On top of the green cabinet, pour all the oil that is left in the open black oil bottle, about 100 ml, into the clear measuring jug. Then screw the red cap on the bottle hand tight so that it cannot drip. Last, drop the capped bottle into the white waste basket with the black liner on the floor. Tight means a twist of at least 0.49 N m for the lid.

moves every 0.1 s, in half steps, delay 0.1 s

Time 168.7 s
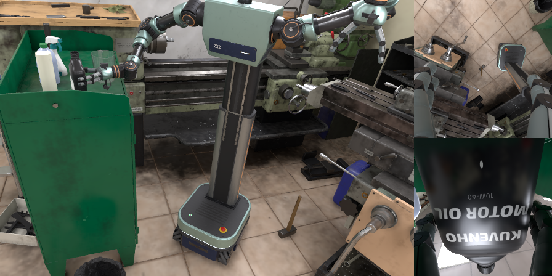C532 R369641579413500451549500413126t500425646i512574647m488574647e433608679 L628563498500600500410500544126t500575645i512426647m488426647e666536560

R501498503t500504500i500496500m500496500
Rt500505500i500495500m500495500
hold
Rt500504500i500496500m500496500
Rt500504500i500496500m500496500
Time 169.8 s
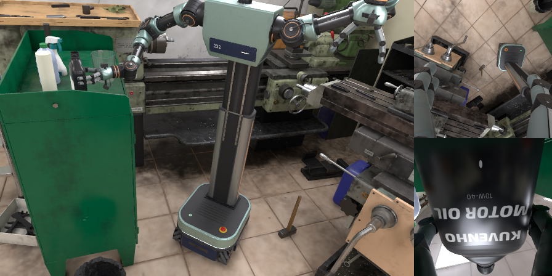C532 R368641579413500451549500413114t500433646i512564647m488564647e433608679 L628563498500600500410500544126t500575645i512426647m488426647e666536560

Rt500534502i500474503m500474503
Rt500534501i500472502m500472502
hold
hold
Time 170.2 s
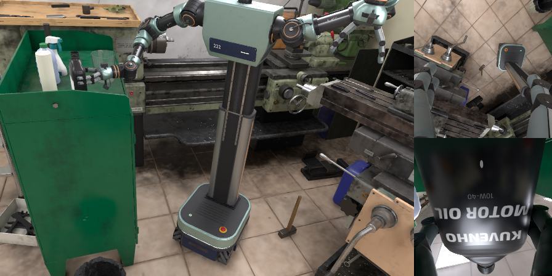C532 R368641579413500451549500413110t500436646i512563647m488563647e433608679 L628563498500600500410500544126t500575645i512426647m488426647e666536560

hold
hold
R503496503
hold
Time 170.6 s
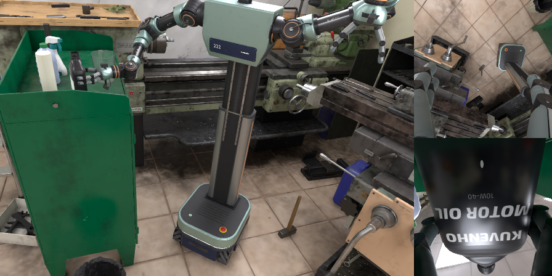C532 R368641579413500451549500413110t500436646i512563647m488563647e433607679 L628563498500600500410500544126t500575645i512426647m488426647e666536560

hold
R501488503
R501480504
R500474506497500501500
